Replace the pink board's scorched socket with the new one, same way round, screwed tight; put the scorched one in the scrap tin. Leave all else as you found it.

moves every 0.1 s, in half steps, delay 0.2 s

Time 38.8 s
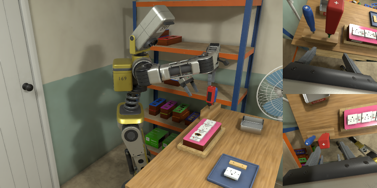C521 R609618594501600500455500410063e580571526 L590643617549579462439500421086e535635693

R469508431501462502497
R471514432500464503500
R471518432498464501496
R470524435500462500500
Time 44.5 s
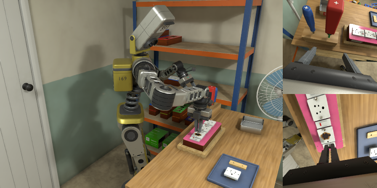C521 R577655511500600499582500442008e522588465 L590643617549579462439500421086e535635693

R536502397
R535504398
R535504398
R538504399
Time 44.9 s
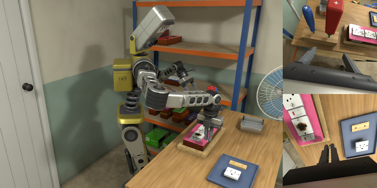C521 R585655490500600500582500442008e519588464 L590643617549579462439500421086e535635693

R537512401
R535524405
R530534416
R525538430e536504509
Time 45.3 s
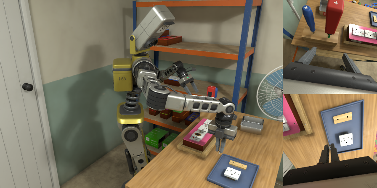C521 R592657468500600500582500442008e523589465 L590643617549579462439500421086e535635693

R520532449e532502506
R512522466
R507512483
R503506490
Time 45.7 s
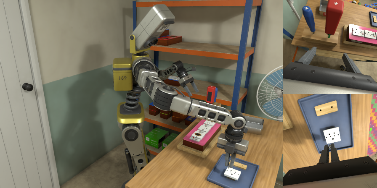C521 R597664454500600500582500442008e529590466 L590643617549579462439500421086e534635693

hold
hold
hold
hold
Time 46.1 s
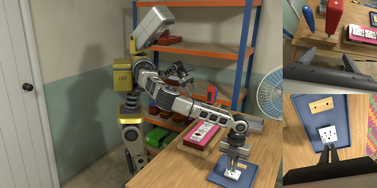C521 R598666453500600500582500443008e530590467 L590643617549579462439500421086e534635693

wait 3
R515502504
R529506509
R538510512
R535510511502498499500
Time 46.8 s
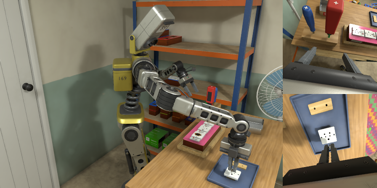C521 R601666453500600500582500442008e533591468 L590643617549579462439500421086e534635693

R529506509
R519504506500500500500
R510506503
R503510500
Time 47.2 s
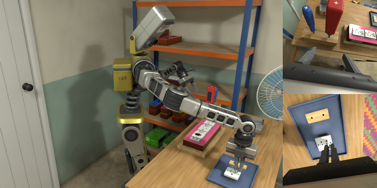C521 R607668455500600500582500443008e539592470 L590643617549579462439500421086e534635693

R502512499
R500512500
R500510500
R500508500
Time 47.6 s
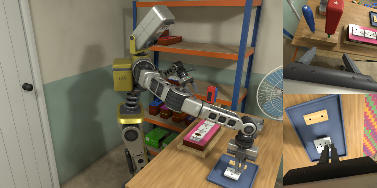C521 R607670455500600500582500443008e540593471 L590643617549579462439500421086e534635693

R500506500
R500502500
hold
hold
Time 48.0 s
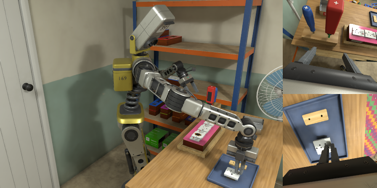C521 R607671455500600500582500443008e541593471 L590643617549579462439500421086e534635693

hold
R500506500
R500514500500500500512
hold
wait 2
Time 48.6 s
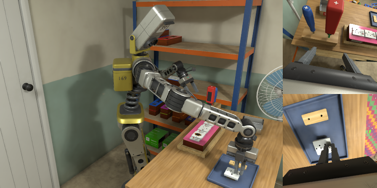C521 R607673455500600500582500443020e541594471 L590643617549579462439500421086e534635693

R498496501
R498476504
R497452512500500500503
R487438539
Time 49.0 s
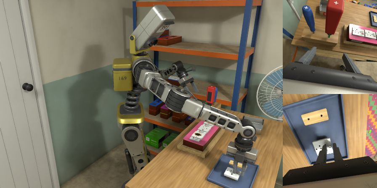C521 R607671456500600500582500443020e540593471 L590643617549579462439500421086e534635693

R477438566
R468448582
R466458589
R465474595
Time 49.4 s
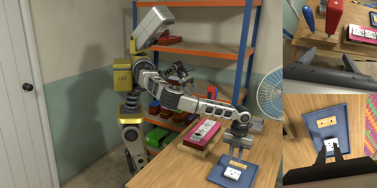C521 R603659468500600500582500443023e532589467 L590643617549579462439500421086e534635693

R466488599
R464496600
R464498600
R464500600
